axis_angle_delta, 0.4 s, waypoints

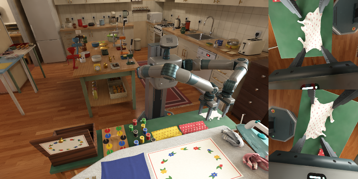R 548 107 813, 0 1 -100, 100 8 0, 67. L 554 257 813, 0 -1 -100, -100 -3 0, 70. Base. Camera 1226 -654 1633, -81 23 -54, 29 96 -3

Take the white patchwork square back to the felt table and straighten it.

right position: -0.3 -0.1 -0.4; rotation: -0.71 -0.57 0.41 0.4; gripper: 6.8
left position: -0.3 0.0 -0.3; rotation: 0.64 0.65 -0.41 0.1; gripper: 7.1
base: 0.0 0.0 0.0
